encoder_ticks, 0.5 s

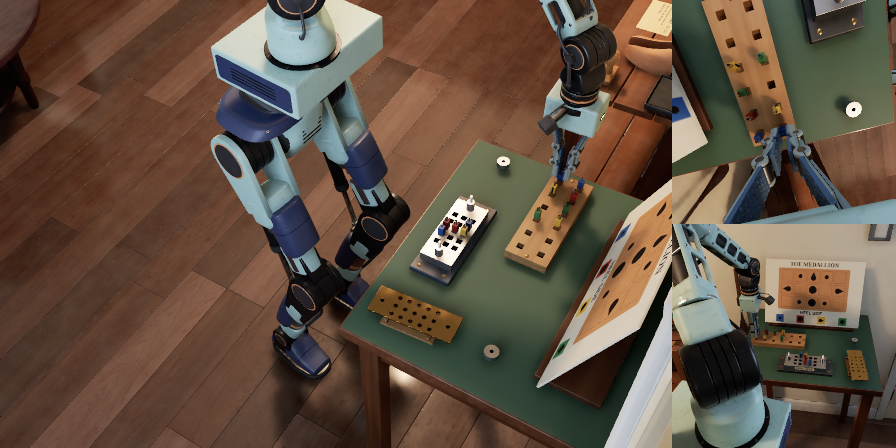R joints -46 54 -40 97 46 46 68, 529 158 45, 1 1 -100, -99 -11 -1, 9. Torso joints 396. Base. Camera 919 -888 1163, -45 47 -76, 77 63 -6
1529,2663,1596,3149,2571,2575,2824,9,396,0,0,2048

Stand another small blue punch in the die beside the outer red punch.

1508,2629,1560,3157,2554,2611,2830,0,396,0,0,2048
